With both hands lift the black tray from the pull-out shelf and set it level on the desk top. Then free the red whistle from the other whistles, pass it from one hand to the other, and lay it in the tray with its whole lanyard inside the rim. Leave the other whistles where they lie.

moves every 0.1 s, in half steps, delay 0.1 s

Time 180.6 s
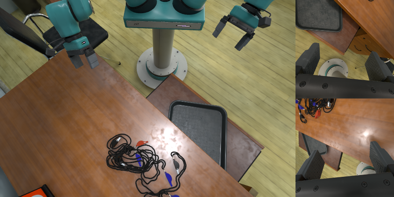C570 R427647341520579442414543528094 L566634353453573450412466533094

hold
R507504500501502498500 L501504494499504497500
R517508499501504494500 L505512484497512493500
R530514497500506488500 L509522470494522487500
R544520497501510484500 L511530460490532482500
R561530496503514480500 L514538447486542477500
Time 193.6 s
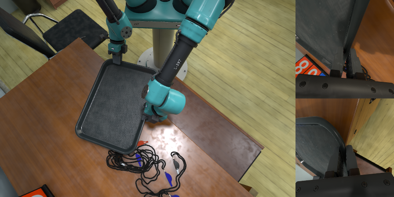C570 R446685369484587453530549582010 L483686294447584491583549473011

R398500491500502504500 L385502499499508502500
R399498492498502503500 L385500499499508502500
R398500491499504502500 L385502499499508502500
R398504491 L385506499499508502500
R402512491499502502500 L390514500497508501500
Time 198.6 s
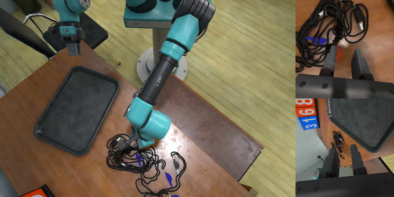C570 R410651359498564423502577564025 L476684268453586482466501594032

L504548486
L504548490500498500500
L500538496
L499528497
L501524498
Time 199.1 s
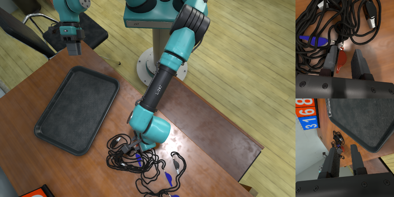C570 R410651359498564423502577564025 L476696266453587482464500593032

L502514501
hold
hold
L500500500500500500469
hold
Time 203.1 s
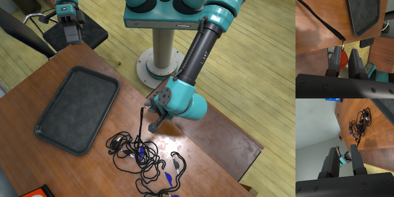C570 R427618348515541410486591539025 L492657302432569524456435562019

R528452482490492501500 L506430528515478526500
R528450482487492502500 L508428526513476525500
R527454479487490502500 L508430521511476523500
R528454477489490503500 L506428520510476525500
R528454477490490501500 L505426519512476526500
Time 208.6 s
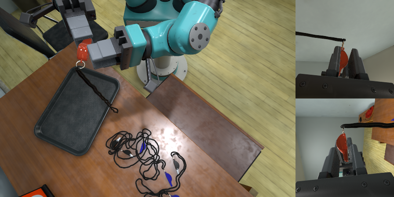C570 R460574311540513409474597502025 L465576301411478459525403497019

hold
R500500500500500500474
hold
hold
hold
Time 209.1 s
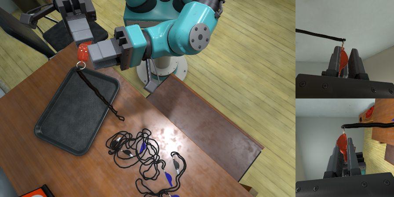C570 R460574311540513409474597502010 L465576300412478459525403497019

hold
L498500503
hold
hold
hold
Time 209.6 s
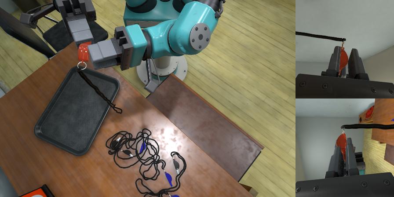C570 R460574311540513409474596502009 L465576300412478459525403497019

hold
hold
hold
hold
hold
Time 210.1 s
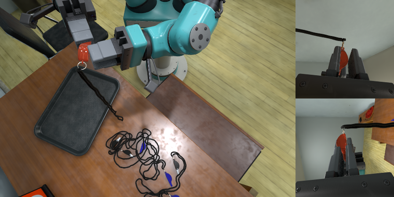C570 R460574311540513409474596502009 L465576300412478459525403497019

hold
hold
hold
hold
hold
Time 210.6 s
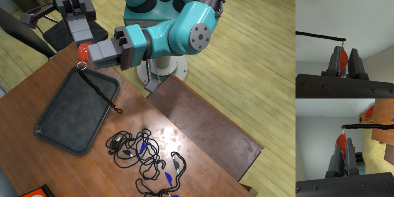C570 R460574311540513409474597502009 L465576300412478459525403497019

hold
hold
hold
hold
hold
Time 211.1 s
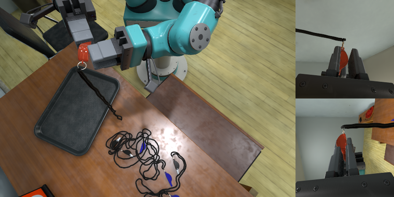C570 R460574311540513409474597502009 L465576300412478459525403497019

hold
hold
hold
hold
hold
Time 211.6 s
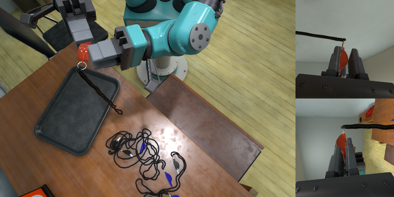C570 R460574311540513409474597502009 L465576300412478459525403497019

hold
hold
hold
hold
hold
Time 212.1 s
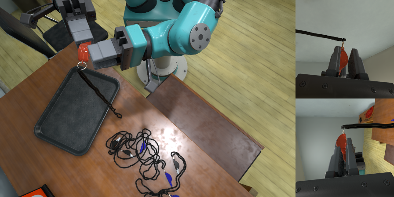C570 R460574311540513409474597502009 L465576300412478459525403497019

hold
hold
hold
L498500503500500500521
hold
hold
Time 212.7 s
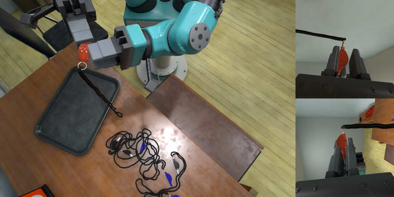C570 R460574311540513409474597502009 L465576301412478458525403497028

hold
L503500499
L513502506
L528506512
L547512520
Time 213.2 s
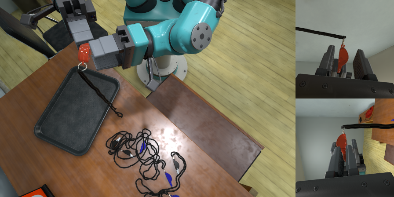C570 R460574311540513409474597502009 L467576302412478459525403497040

L564520526
R493500500502502504500 L577528531
R485502502505502508500 L588536533
R476504504508502514500 L581536529
R471506505512502519500 L568532523
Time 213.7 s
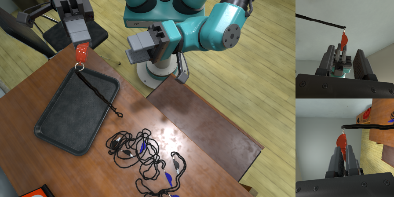C570 R459574311539516409471596504009 L484582309412478458525403497040

R463504507514504523500 L551524517
R455506508515506528500 L536516510
R448508508518506532500 L517508506500502500500
R443510509522506537500
R434510511524510541500
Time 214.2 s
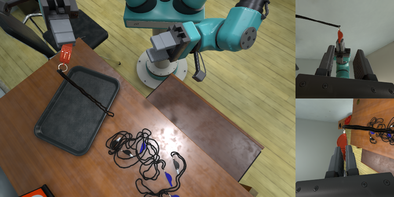C570 R446576313527539412447582520008 L497588313412478459526403497040

R432508512523512543500
R427506511525514544500
R430506511526516542500
R432508512526516542500
R432508512523518543500
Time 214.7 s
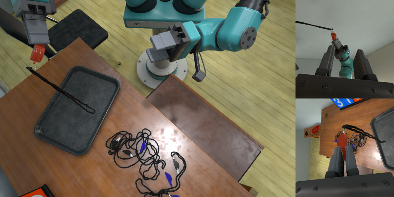C570 R427578317496563423425549544008 L497588313411478459526403497040

R434510511524518541500
R437514510527518540500
R441524508525518539500
R440538505522516533500
R444562499513510520500
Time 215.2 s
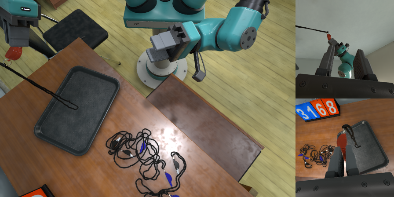C570 R410582320459571442423507563009 L497588313411478459526403497040

R451584491
R467596489
R481604488
R491608492
R495608497501500498500
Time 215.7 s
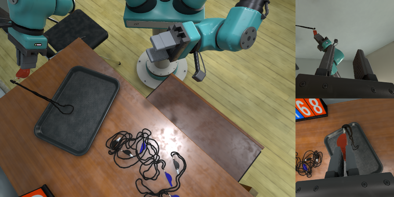C570 R400607317453570447425500566009 L497588313411478459526403497040

R499606502
R502608504
R507606507
R510606511
R512606515
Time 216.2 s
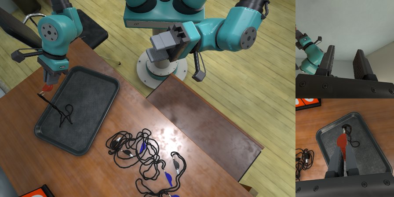C570 R401636318453570447425500566009 L497588313411478459526403497040

R513604517
R513604517
R513604517
R514600516
R514598516
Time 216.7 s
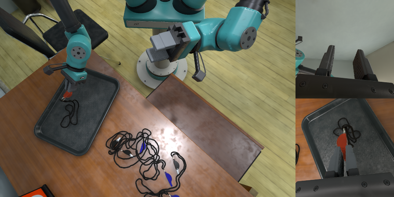C570 R404665322453570446425500566009 L497588313411478459526403497040

R510586514
R509578512
R509566512
R508554510
R507546507
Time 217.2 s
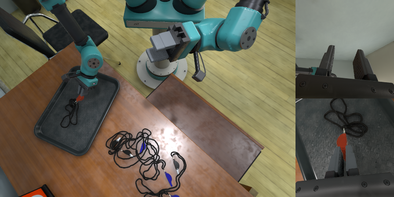C570 R407686325454570446424500565009 L497588313411478459526403497040

R506536506
R504528505
R502524504
R502514501
hold
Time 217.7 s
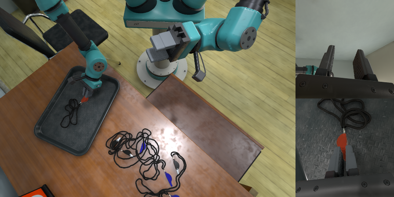C570 R408695327454570446424500565009 L497588313411478459526403497040

hold
R500500500502500501523
hold
hold
hold
hold
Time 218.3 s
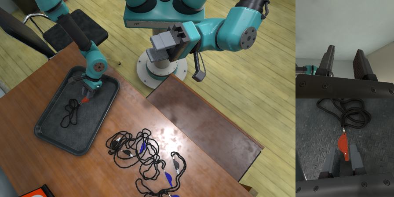C570 R408695327453570447424500566028 L497588313411478459526403497040

hold
R502492504
R508478510
R510456514
R512434512502500501500
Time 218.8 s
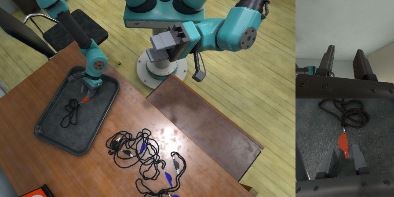C570 R409691328453570446424500565032 L497588313411478459526403497040

R523424493502496504500
R544428459503488507500
R564444431505484508500
R578464416506484506500
R584480411508484503500
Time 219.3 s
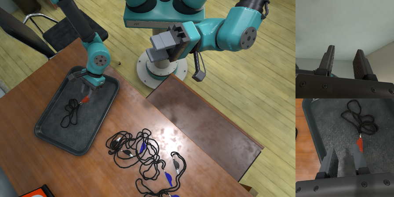C570 R421674319455570445419494559032 L497588313411478459526403497040

R585488412508482503500
R589494414506482501500
R589500416504484500500
R588502418506484499500
R592506416506484499500
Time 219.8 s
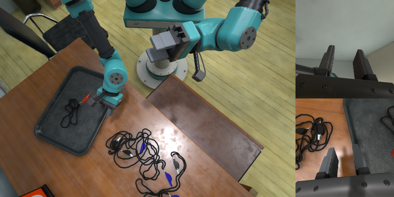C570 R444672295463573443411489545032 L497588313411478459526403497040

R590506419504486498500
R592510420502484497500
R592510420500484496500
R592514420499486494500
R587516424498490496500
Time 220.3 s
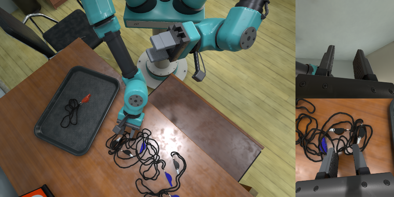C570 R470674272473576441405491531032 L497588313411478459526403497040

R571518435497494498500
R553524453
R526532476
R505528491500500500500
hold
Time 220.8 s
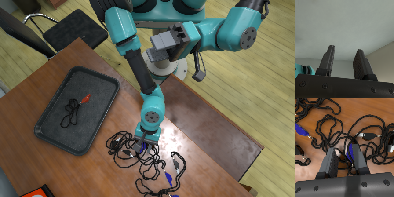C570 R484681260477576440404493527032 L497588313411478459526403497040

R498502499
hold
hold
R494512501497502501500
R492524502493504503500
R492540502491504504500
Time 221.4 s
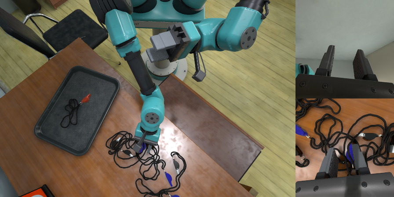C570 R484683260477576439404493528032 L497588313411478459526403497040

R492548502490504505500
R490546501492502505500
R496536500
R499530502
R499524502500502500468
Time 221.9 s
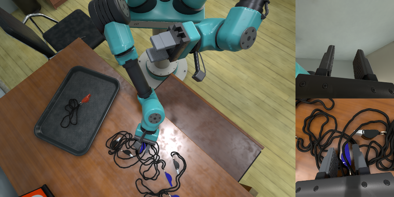C570 R482694260472570435405491531032 L497588313411478459526403497040

R500514500
R500508500
hold
hold
hold
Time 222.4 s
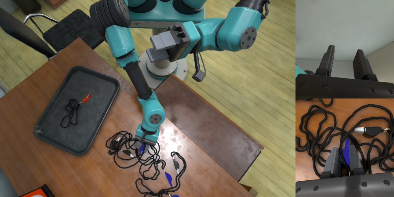C570 R482696260472570434405492531019 L497588313411478459526403497040

R500506500500498500500
R498506496502494501500
R498506492502488501500
R498506485500480500500
R497506479500472500500
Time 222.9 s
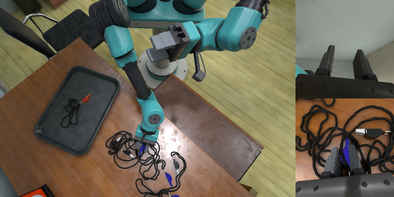C570 R481696259475570433404491527019 L497588313411478459526403497040

R498506477500470500500
R498506477500468500500
R498506480501468498500
R497504482501468498500
R498504480500468500500
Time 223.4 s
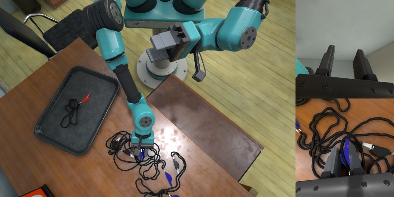C570 R481696254494570429400491500019 L497588313411478459526403497040

R499506483500468500500
R499504483500470500500
R499504483500470500500
R498504487498476499500
R499504490498484499510
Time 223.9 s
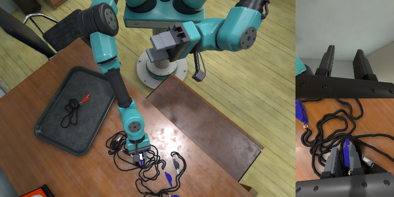C570 R481696249514571431404491472019 L497588313411478459526403497040

R501504494500490500500
hold
hold
R502502501
R502490501
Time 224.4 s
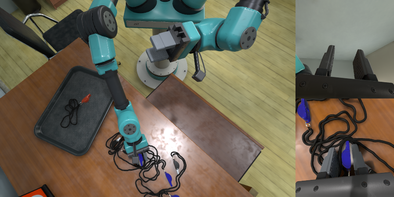C570 R480696248519570431407491465029 L497588313411478459526403497040

R503474499500498500500
R503458499497486498500
R502452501494474499500
R487454506492460497500
R474458512490450496500
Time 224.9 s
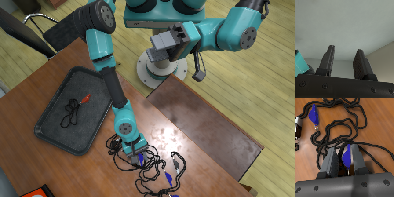C570 R481688248527569432411491456029 L497588313411478459526403497040

R452472520493444500500
R448488524495444504500
R445500525499452506500
R453506523502458508500
R472514515502468508500
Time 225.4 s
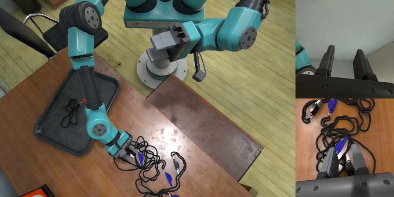C570 R470682253554566448441486420029 L497588313411478459526403497040

R486520508500478507500
R499512502501490503500
hold
hold
hold
